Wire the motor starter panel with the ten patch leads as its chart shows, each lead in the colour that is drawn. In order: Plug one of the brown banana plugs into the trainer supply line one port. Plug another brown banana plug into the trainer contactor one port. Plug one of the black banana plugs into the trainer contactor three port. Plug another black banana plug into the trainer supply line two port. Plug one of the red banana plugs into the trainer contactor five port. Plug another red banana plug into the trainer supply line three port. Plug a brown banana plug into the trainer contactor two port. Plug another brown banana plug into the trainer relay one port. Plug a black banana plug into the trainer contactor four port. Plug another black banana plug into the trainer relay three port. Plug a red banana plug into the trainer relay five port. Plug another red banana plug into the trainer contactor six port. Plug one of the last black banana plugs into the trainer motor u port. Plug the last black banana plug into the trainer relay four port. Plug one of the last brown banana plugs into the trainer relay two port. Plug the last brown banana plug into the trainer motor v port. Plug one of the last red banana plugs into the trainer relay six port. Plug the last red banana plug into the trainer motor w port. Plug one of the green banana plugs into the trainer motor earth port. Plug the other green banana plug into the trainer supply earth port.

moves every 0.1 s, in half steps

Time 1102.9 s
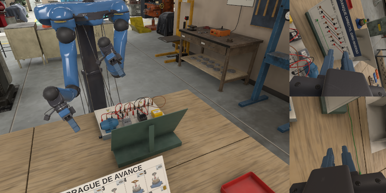C531 R414665438550582473537452421021e379653525 L471613496549565442481443420021e449640575

B509458559
B508463553
B507468546
B506473539
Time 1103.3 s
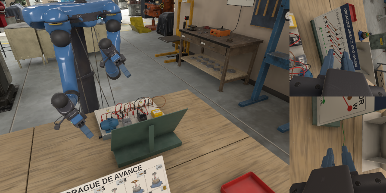C531 R433666428554583482550452428021e384653508 L479613494558565451495443418021e444640569

B504477532
B503483524
B502489515
B501495506
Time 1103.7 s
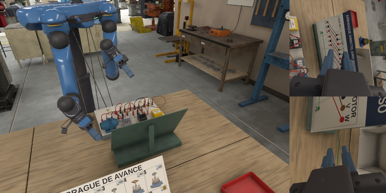C531 R442666424555583486555452432021e387653500 L483613494562565456501443418021e442640566

hold
hold
hold
hold
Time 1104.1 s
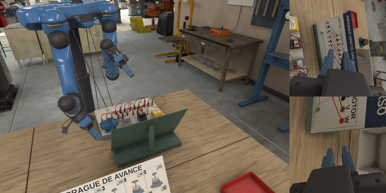C531 R443665425555583486555452432021e387653500 L484613495562565456501443418021e442640566

hold
hold
R500504500 L500504500
R501514502e500516500 L501514502e500516500
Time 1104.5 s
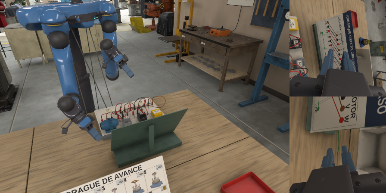C531 R442666424555583486555452432021e387653500 L483613494562565456501443418021e442640566

R501528502e500532500 L501528502e499530498
R500538500e500540500 L501540502e500540500
R499548498e499542502 L500548500e500544506
R500552500e499542504 L499550498e500546506
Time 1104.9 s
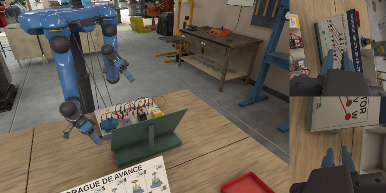C531 R443675424555583486555452432021e387661500 L484622494562565456501443418021e442649566

R500544500e499542502 L500544500e499542502
R499538502e500540500 L499540502e500540500
R499536502e500540500 L499538502e500540500
R500538500e500540500 L500538500e499540498
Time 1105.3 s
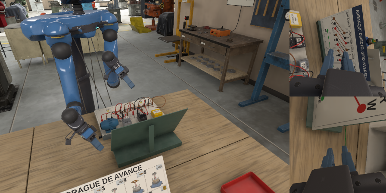C531 R442684425555582486555452432021e387670501 L483632494562565456501443418021e442658567

R500540500e500540500 L500538500e499540498
R500538500e500540500 L500538500e499540498
R500538500e500540500 L500538500e500540500
R500538500e500540500 L500538500e500538500
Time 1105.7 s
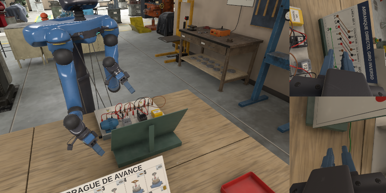C531 R442693424555582486555452432021e387679501 L484641494562565456501443418021e442667567

R500538500e500540500 L500538500e500538500
R500538500e500540500 L500538500e500540500
R500534500e501540498 L500534500e501536496
R500522500e501534496 L500522500e502530491
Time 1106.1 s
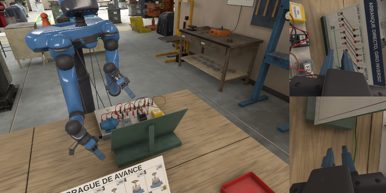C531 R442702424555583486555452432021e387688500 L484649494562565456501443418021e442676566

R500508500 L500508500
hold
L499500502
hold
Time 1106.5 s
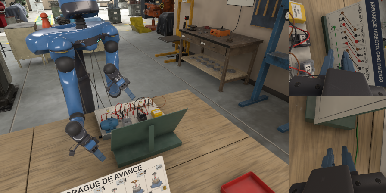C531 R443703424555582486555452432021e387690500 L484650494562565456501443418021e442677565

hold
R478504475496508516515 L515508496507516496540
R455506446493516533500 L531516493514534492540
R442504429491520546500 L544520494520548490540
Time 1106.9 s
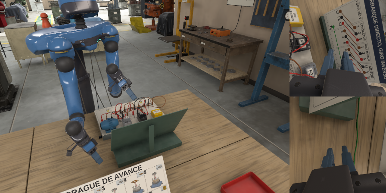C531 R437703419544588481557457430021e388689496 L487652493558565452489448415021e445679567

R432506418486522554500 L550522494523556487540
R427504413486526558500 L550522494523558487540
R424502416488528558500 L546522495521558488540
R418498420488526558500 L547522497521560486536
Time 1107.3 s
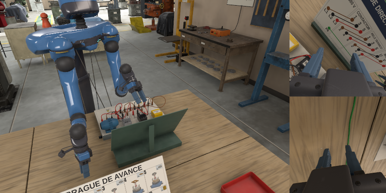C531 R422704400500595469557475422036e395682486 L498657492541570442448466422072e456679571

R417492422488526560500 L547522497519560486500
R419484428486524560500 L548524499517560487500
R422478433486522560500 L549526503516562485500
R431478443487518556500 L549526504515562485500
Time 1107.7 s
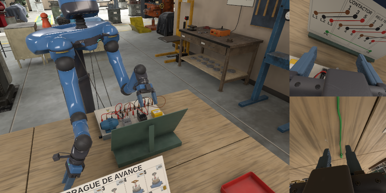C531 R404702384453581465550492414036e400674475 L508663492520575437414483452094e467677574

R442478452489512547500 L549524504511562488500
R454490463491506534500 L548528507509564489500
R466502475494502523500 L546528509505562488500
R482506489498502513500 L540528509501558489500
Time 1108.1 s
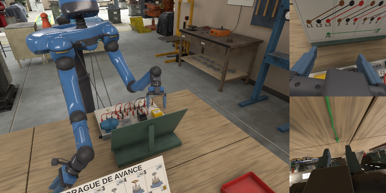C531 R393700376431563464545500411036e402668470 L519669493496579439400493497094e478672575

R495502497499500504500 L536526508499554490500
L527524507498544492500
R498500501 L519518507498532494500
L509508504499518496500
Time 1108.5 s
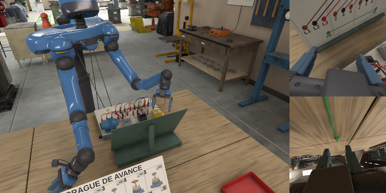C531 R393700375430562464546500411036e402668469 L526674494480579442405499531094e486667575

L502502501
hold
hold
R490506495500502500500
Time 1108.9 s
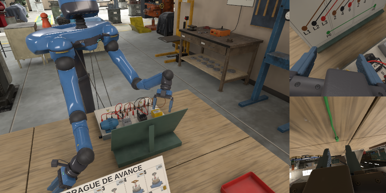C531 R392700375430562464545500411036e402668469 L526674494479579442406500534094e486666575

R476514490
R462524484500504500500
R452532478500504500500
R452528478
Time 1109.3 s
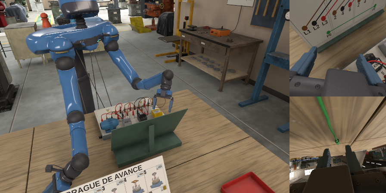C531 R385705371429561466543500410036e399666466 L526675494479579442406500534094e486666575

R459524481
R471518486
R481512491
R491508496
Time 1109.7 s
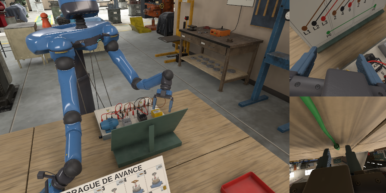C531 R378710368429562466543500410036e397664464 L526675494479579442406500534094e486666575

R498506499
R500504500
R500502500
R501502502
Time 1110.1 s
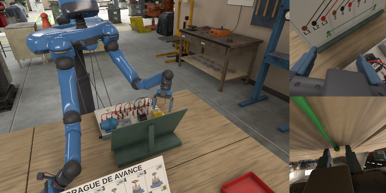C531 R377711368429562466543500410036e396664464 L526675494479579442406500534094e486666575

hold
hold
R500500500500500500464
hold
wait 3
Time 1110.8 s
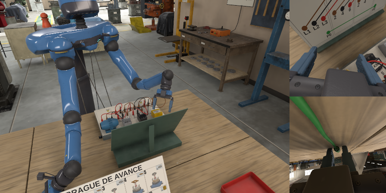C531 R377711368429562466543500410015e396664464 L526675494479579442406500534094e486666575

hold
R501494502
R512472505499504496500
R529448508497508490500
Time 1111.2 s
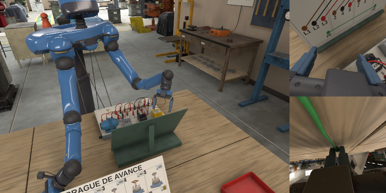C531 R378709368429562467542499409010e397664464 L526675494479579442406500534094e486666575

R565456517493520477500
R598478528489534464500
R612492534490542457500
R612496536494546456500
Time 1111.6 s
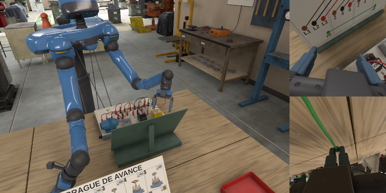C531 R398702374440576477519485403010e404659462 L526675494479579442406500534094e486666575

R611492537494548456500
R610486535494548456500
R608478533496548457500
R607472531496548457500
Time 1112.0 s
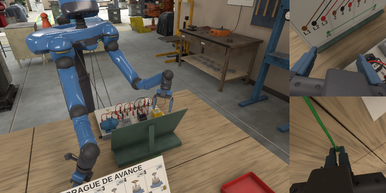C531 R422699381462592491477481405010e410650459 L526675494479579442406500534094e486666575

R604464528496548457500
R603456524498548457500
R600446523502548456500
R598438524504546455500
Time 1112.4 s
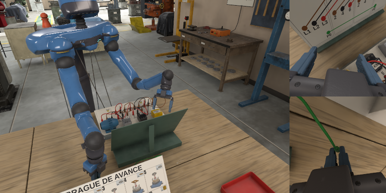C531 R445690387491600498440493420010e414646458 L526675494479579442406500534094e486666575

R594428523503544453500
R590418524507544452500
R586410525511540453500
R581402529511538453500
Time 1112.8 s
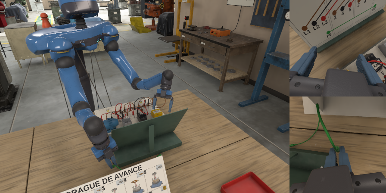C531 R466672392525597500420521444010e416644458 L526675494479579442406500534094e486666575

R574396533514534454500
R567394539515528458500
R561392545516524462500
R556394550517522464500
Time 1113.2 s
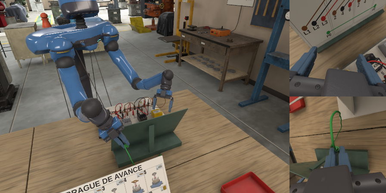C531 R481649401554584500421551467010e417644459 L526675494479579442406500534094e486666575

R553396555518518468500
R549398561518514470500
R546400566519512474500
R546404572518510476500
